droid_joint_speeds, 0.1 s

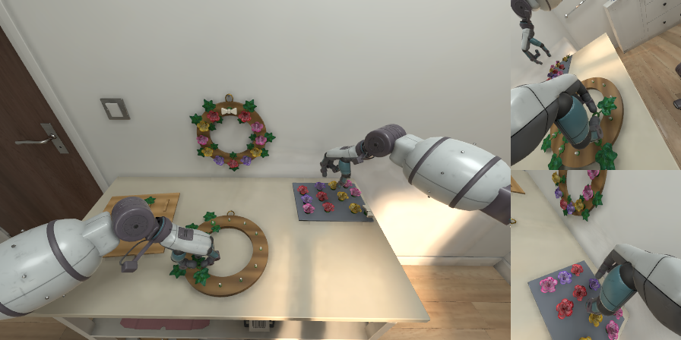R joints 82 53 -65 89 72 -54 2, 820 -296 139, 1 0 -100, 87 50 1, 34, tips 21 20 153, 22 95 154, 8 54 93. L joints 51 59 -47 122 77 -61 -31, 518 165 60, 2 1 -100, -20 98 0, 1, tips 24 -42 133, 27 -72 135, 9 -54 89. Torso joints 492. Base. Head 0 38. Camera 194 0 670, 79 0 -62, 0 -100 0

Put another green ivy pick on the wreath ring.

[0.00, 0.00, 0.00, 0.01, 0.00, 0.00, 0.00, 0.72, 0.000, 0.000, 0.000, 0.000, 0.000, 0.000, 0.000, 0.000, 0.000, 0.20, -0.38, -0.30, -0.07, 0.14, -0.48, -0.77, 1.00, 0.000, 0.000, 0.000, 0.000, 0.000, 0.000, 0.000, 0.000, 0.000, 0.000, 0.000, 0.000, 0.00, 0.00, 0.00]
